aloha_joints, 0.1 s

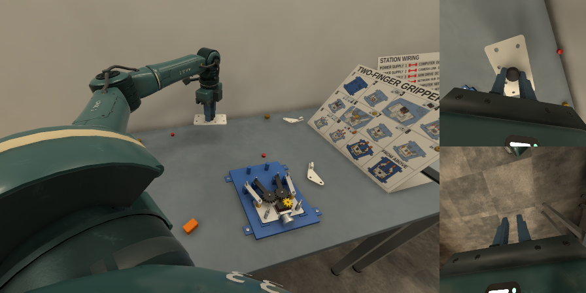R joints 92 84 -80 127 -83 100 -108, 329 -350 170, 0 0 -100, 48 88 -1, 18. L joints 84 67 -80 66 -94 93 106, 487 534 117, 0 1 -100, 95 30 0, 26. Torso joints 345. Base. Head 46 40. Camera 88 61 482, 53 55 -65, 72 -69 0
[1.470, 1.172, -1.398, 1.158, -1.645, 1.628, 1.857, 0.24, 1.610, 1.474, -1.399, 2.210, -1.442, 1.743, -1.892, 0.16, 0.345, 0.000, 0.000, 0.000, 0.809, 0.701]

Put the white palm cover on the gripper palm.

[1.449, 1.209, -1.387, 1.367, -1.621, 1.631, 1.654, 0.13, 1.610, 1.474, -1.400, 2.210, -1.443, 1.742, -1.893, 0.16, 0.345, 0.000, 0.000, 0.000, 0.808, 0.701]
